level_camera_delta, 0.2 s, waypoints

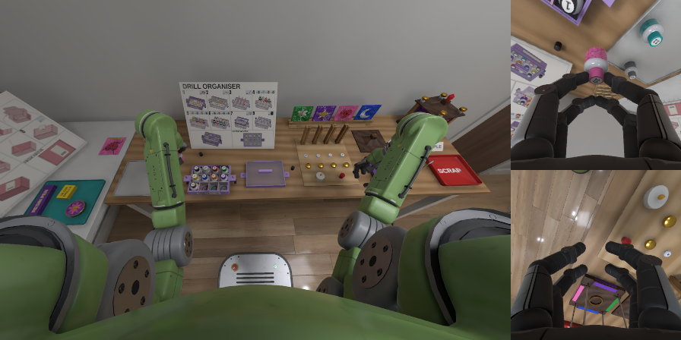R 418 566 313, 0 100 0, -50 0 87, 26, tips 18 -21 146, 18 21 147, -18 21 147, -18 -21 147. L -329 539 431, -29 87 41, -82 0 -57, 15, tips 18 16 146, 18 -15 146, -18 -6 143, -18 6 143. Base. Camera 685, 0 85 52, 100 0 0

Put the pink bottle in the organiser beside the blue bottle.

R500500500500500500501t500500501i500501500m500501500r500499500 L549501470500492499485t500488495i500517493m500507497r500493497 B500500500
